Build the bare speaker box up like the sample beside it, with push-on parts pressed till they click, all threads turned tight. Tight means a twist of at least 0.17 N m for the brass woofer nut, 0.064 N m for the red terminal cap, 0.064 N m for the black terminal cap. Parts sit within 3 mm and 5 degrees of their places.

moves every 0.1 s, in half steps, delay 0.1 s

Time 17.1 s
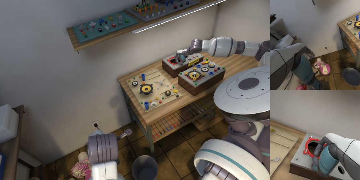C544 R564708533481598499468495595000t526545634i529569636m509556578e693661470 L440660325500600501569501427119t521514652i530370654m506370654e464677216

R498504501500500500500i499501500
Rt499498500
R500504500i499502500
Rt499495501i499503500
Rt500491501i499508499m500499504
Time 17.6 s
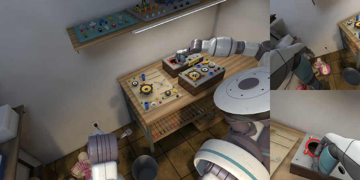C544 R564708533481598499468495595000t525544633i527570636m509556578e693661470 L440660325500600501569501427119t521514652i530370654m506370654e464677216

Rt500488501i499509500m500500507
Rt499488501m500500507
Rt499491501m500500508
Rt499493501i500501499m500500507
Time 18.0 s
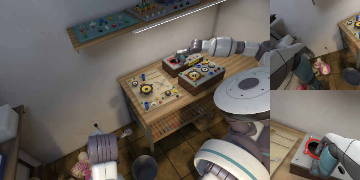C544 R564708533481598498468495595012t524535632i526579636m509555585e693661470 L440660325500600501569501427119t521514652i530370654m506370654e464677216

Rt500496501m500499506
hold
Rt500499501
Rm500500501
Rt500500501
Rt500501501
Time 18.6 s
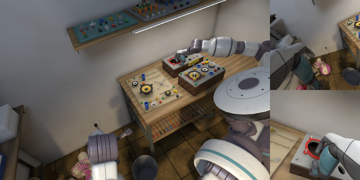C544 R564708533481598498468495595014t524533633i526580635m509554593e693661470 L440660325500600501569501427119t521514652i530370654m506370654e464677216

hold
Rt500501501
hold
Rt500501500
Rt499501500
Rt499501500
Rt499501501
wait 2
R500496503t500501500
R500486503
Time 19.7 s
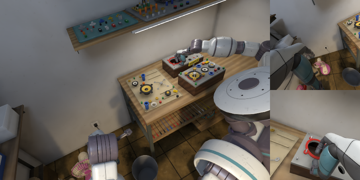C544 R564708533481598498468495595011t524535633i526580635m509554593e693661470 L440660325500600501569501427119t521514652i530370654m506370654e464677216

R500470500t500501500e500488500
R498458497t500501500e498484504
R491452487t500501500
R483456480500498500500
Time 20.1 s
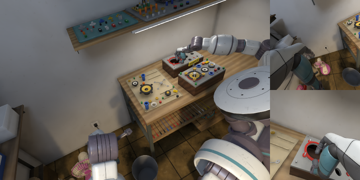C544 R564702533481598499468495595010t524536633i526580635m509554593e693659470 L440660325500600501569501427119t521514652i530370654m506370654e464677216

R487470485
hold
R500500500
hold
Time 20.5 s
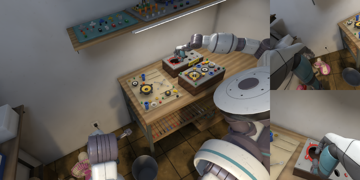C544 R562696530481598499467495594010t524537633i526580635m509554593e691658470 L440660325500600501569501427119t521514652i530370654m506370654e464677216

Ri500500501
Rt500497505i499505507m499500505
Rt500484516i500520518m499503525
Rt500466520i501538518m498529550
Rt501456513i504542510m500567554
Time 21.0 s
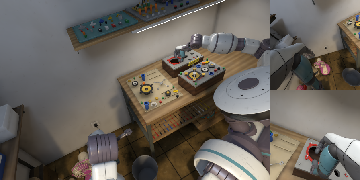C544 R562696530481598498467495594017t524532639i525587644m508554600e691658470 L440660325500600501569501427119t521514652i530370654m506370654e464677216

Rt499466504i506525503m501565536
Rt497481499i507509500m503544513
Rt497493498i505504499m502521500
hold
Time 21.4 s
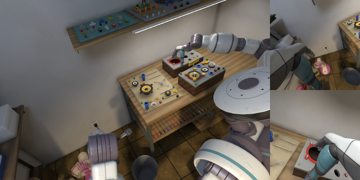C544 R562697530481598498467495594115t523488653i531626655m508620655e691658470 L440660325500600501569501427119t521514652i530370654m506370654e464677216

hold
Rt500499500
Rt500504501i500499500m500499500
R491486491500500497500t500510501i500496500m500495500
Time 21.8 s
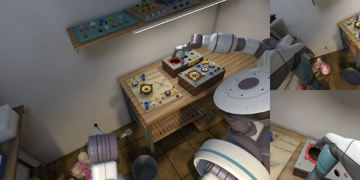C544 R562696530481598498467495594119t521486652i534628654m509630654e691658470 L440660325500600501569501427119t521514652i530370654m506370654e464677216

R481468477500498497500t500513501i500493500m500491500
R462462454500496497500t500513500i500494499m500489500
R444468432499494496500t500512500i500495498m500489500e461478518
R429480418501492494500t500511500i500494499m500489500e450476523
